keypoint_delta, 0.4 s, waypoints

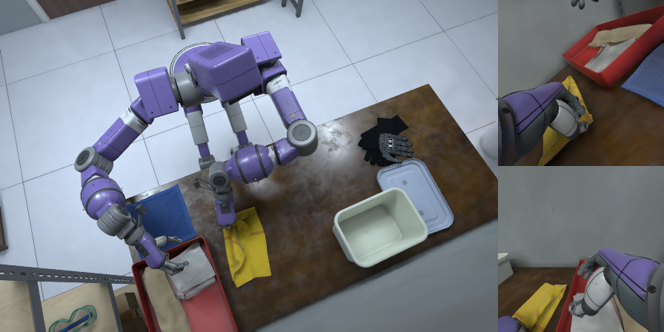R -212 1022 100, 68 73 9, 26 -13 -96, 55, tips 15 12 124, 24 82 125, 6 82 125, -10 40 66. L -91 1177 230, 1 100 -3, -19 3 98, 1, tips 17 -40 122, 23 -56 125, 7 -54 125, -10 -41 57. Base. Camera 1200, 0 94 35, 100 0 0

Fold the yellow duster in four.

R500501500499501504501500495t500500500i500500500m500500500r500500500 L519457497501499490499499499t500491497i499505498m499506497r500499499 B500500500
